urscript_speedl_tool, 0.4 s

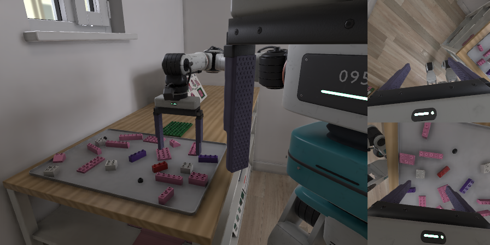R -25 321 655, 0 100 1, -93 0 36, 118. L 88 123 159, 0 100 0, -48 0 88, 128. Base. Camera 386, -1 34 94, 100 3 0

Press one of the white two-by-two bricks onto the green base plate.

speedl(in_tool([0.061, -0.075, 0.031, 0.00, 0.00, 0.00]), a=5) # right
rq_move(21) # right
speedl(in_tool([0.000, 0.000, 0.000, 0.00, 0.00, 0.00]), a=5) # left
rq_move(0) # left
set_base([0.000, 0.000, 0.000])
